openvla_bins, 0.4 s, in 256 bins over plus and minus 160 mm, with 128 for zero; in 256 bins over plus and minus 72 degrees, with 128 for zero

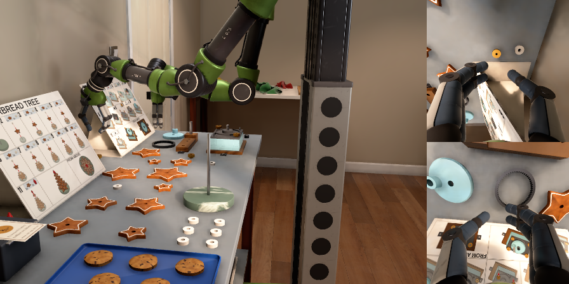R -228 -78 1783, -1 97 25, 3 25 -97, 27, tips 0 -23 145, 12 21 146, -12 21 146. L -423 -52 1542, -1 94 33, -97 -9 23, 34, tips 0 26 145, 12 -25 146, -12 -25 147. Base. Camera 1302, 1 -97 -25

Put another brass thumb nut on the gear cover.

128 128 128 128 128 128 55 128 128 128 128 128 128 128 128 128 127 162 134 128 128 128 69 128 128 128 128 128 128 128 128 128 128 128 128
